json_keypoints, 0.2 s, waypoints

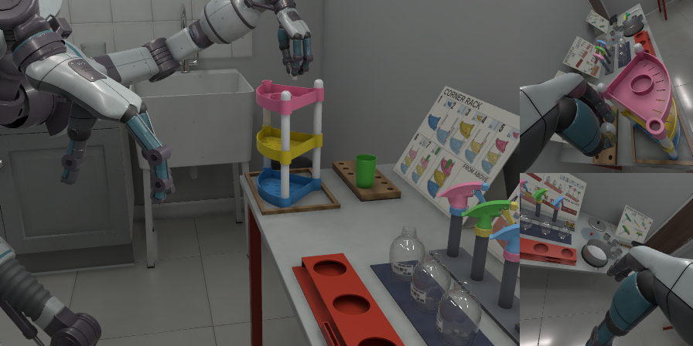R 615 -323 358, 0 0 -100, 100 0 0, 119, tips 21 -14 152, 30 130 154, 6 130 155. L 571 666 333, 1 0 -100, -80 60 -1, 15, tips 22 -39 153, 33 -74 154, 9 -74 154. Base. Camera 1031 -910 624, -32 88 -35, 94 34 -1
{"right": {"points": [614.3, -322.8, 478.1, 545.1, -322.6, 358.0, 684.1, -322.7, 358.3], "thumb": [21.3, -13.6, 151.9], "index": [29.9, 129.6, 153.6], "middle": [5.7, 130.3, 154.5]}, "left": {"points": [569.6, 665.0, 452.7, 557.5, 676.0, 332.6, 585.2, 655.1, 332.9], "thumb": [22.1, -38.8, 152.7], "index": [33.2, -73.7, 154.3], "middle": [9.2, -74.3, 154.4]}, "base": [0.0, 0.0, 0.000]}

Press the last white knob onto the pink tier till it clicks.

{"right": {"points": [613.7, -322.4, 478.2, 544.5, -322.4, 357.9, 683.5, -322.4, 358.4], "thumb": [21.2, -13.5, 151.9]}, "left": {"points": [531.6, 638.6, 477.0, 523.5, 644.7, 357.0, 539.9, 632.5, 357.0], "thumb": [23.1, -55.2, 147.7], "index": [32.3, -66.3, 152.0], "middle": [8.7, -65.9, 151.0]}, "base": [-0.2, 0.0, 0.000]}
